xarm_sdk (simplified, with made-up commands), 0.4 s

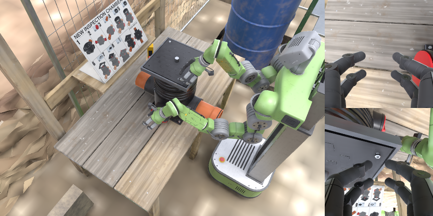R 492 230 466, 51 23 -83, -38 92 3, 20, tips 18 -18 147, 18 18 147, -18 18 146, -18 -18 147. L 589 415 205, 55 14 -82, 10 -99 -10, 45, tips 19 30 147, 18 -31 146, -18 -31 147, -18 31 147. Base. Camera 121 1011 1474, 30 -47 -83, -84 -54 0
right.set_servo_cartesian([492.1, 230.3, 465.6, 178.1, 33.8, -158.8])
right.set_gripper_position(137)
right.move_thumb(18.0, -17.9, 146.6)
right.move_index(18.4, 18.4, 146.8)
right.move_middle(-18.4, 18.2, 146.4)
right.move_ring(-18.4, -17.8, 146.6)
left.set_servo_cartesian([589.4, 415.0, 205.3, -172.9, -34.3, 1.8])
left.set_gripper_position(306)
left.move_thumb(18.6, 30.4, 146.5)
left.move_index(18.4, -31.0, 146.4)
left.move_middle(-18.4, -30.9, 146.6)
left.move_ring(-18.4, 30.9, 146.6)
base.move(0.0, 0.0, 0.0)

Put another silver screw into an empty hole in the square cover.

right.set_servo_cartesian([479.6, 224.7, 478.8, 178.1, 33.8, -158.7])
right.move_thumb(18.0, -18.0, 146.5)
right.move_index(18.4, 18.0, 146.8)
right.move_middle(-18.4, 18.6, 146.3)
right.move_ring(-18.4, -18.3, 147.1)
left.set_servo_cartesian([589.3, 414.9, 205.4, -172.9, -34.3, 1.7])
left.set_gripper_position(307)
left.move_thumb(18.6, 29.7, 146.8)
left.move_index(18.4, -31.4, 147.1)
left.move_middle(-18.4, -30.8, 146.4)
left.move_ring(-18.4, 30.8, 146.7)
base.move(-0.1, 0.2, 0.0)
